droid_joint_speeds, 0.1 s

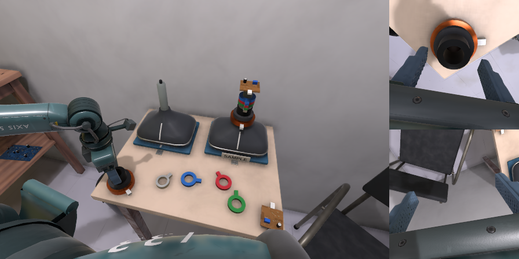R joints -14 139 35 88 137 -101 24, 397 -316 473, 0 0 -100, 0 100 0, 110. L joints 103 92 -124 130 -104 75 -1, 291 370 80, 0 0 -100, -65 -76 0, 72. Torso joints 326. Base. Head 23 44. Camera 105 32 538, 66 28 -69, 39 -92 0

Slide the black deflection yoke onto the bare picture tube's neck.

[0.00, 0.00, 0.00, 0.00, 0.00, 0.00, 0.00, 0.00, -0.14, -0.10, -0.10, -0.08, -0.12, -0.21, 0.05, 0.34, 0.000, 0.000, 0.000, 0.00, 0.00, 0.00]
